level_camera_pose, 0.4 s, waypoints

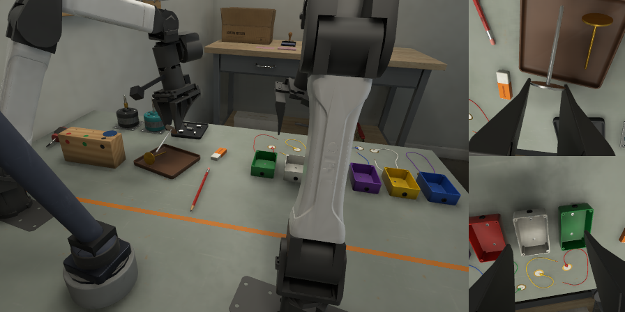R 147 256 571, -11 99 9, -99 -12 7, 75. L -152 300 685, 20 98 -6, -82 20 54, 34. Camera 1201, 2 49 87, 100 -4 0
R537564393489599509401488507075 L462575421520598494418520554034

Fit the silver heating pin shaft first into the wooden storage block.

R509560396475595520407483468075 L445562421532592522422512561024
